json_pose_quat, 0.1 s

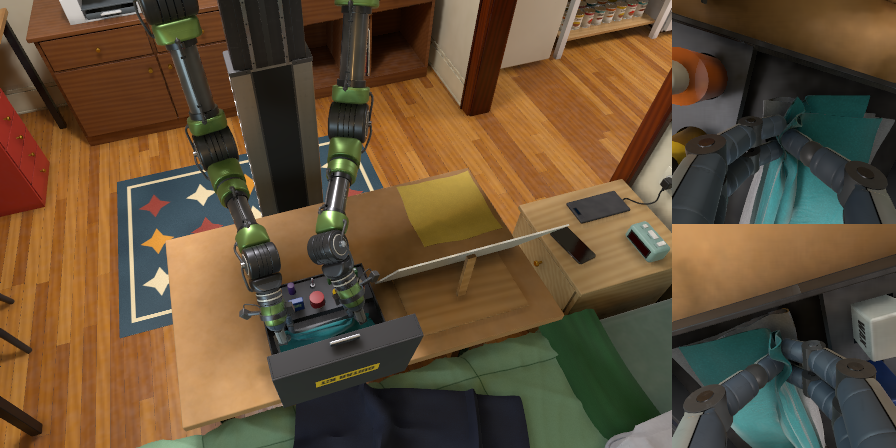R 629 -149 39, 5 13 -99, -98 19 -2, 0, tips 0 -8 146, 12 5 147, -12 4 148. L 630 35 39, -1 14 -99, 98 19 2, 0, tips 0 7 144, 12 -7 146, -12 -8 145. Base. Camera 1245 -159 1198, -61 15 -77, 29 96 -4
{"right": {"position": [0.629, -0.149, 0.039], "rotation": [0.062, -0.634, 0.770, 0.036], "gripper": 0.000, "thumb": [0.000, -0.008, 0.146], "index": [0.012, 0.005, 0.147], "middle": [-0.012, 0.004, 0.148]}, "left": {"position": [0.630, 0.035, 0.039], "rotation": [0.047, -0.634, -0.770, -0.051], "gripper": 0.000, "thumb": [0.000, 0.007, 0.144], "index": [0.012, -0.007, 0.146], "middle": [-0.012, -0.008, 0.145]}, "base": [0.000, 0.000, 0.000]}

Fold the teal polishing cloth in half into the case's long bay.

{"right": {"position": [0.628, -0.150, 0.037], "rotation": [0.053, -0.633, 0.771, 0.042], "thumb": [0.000, 0.005, 0.140], "index": [0.012, -0.005, 0.142], "middle": [-0.012, -0.007, 0.142]}, "left": {"position": [0.630, 0.035, 0.038], "rotation": [0.052, -0.634, -0.770, -0.046], "thumb": [0.000, 0.000, 0.141], "index": [0.012, -0.001, 0.143], "middle": [-0.012, -0.002, 0.143]}}
